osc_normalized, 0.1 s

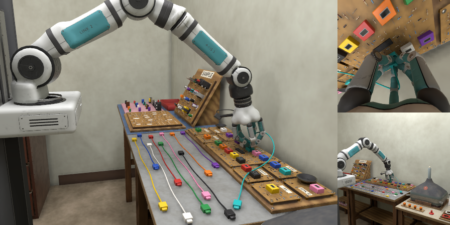R 754 -49 47, 24 0 -97, 97 2 24, 7, tips 0 -10 142, 13 1 140, 6 11 141, -5 10 140, -15 0 140. Base. Camera 237 -888 373, 24 95 -22, 97 -24 0

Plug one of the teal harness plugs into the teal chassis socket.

[-0.001, 0.000, -0.015, 0.000, 0.000, 0.000, 0.70, 0.000, 0.000, 0.000, 0.000, 0.000, 0.000, 0.000, 0.000, 0.000, 0.000, 0.000, 0.000, 0.000, 0.000, 0.000, 0.000, 0.000, 0.000]
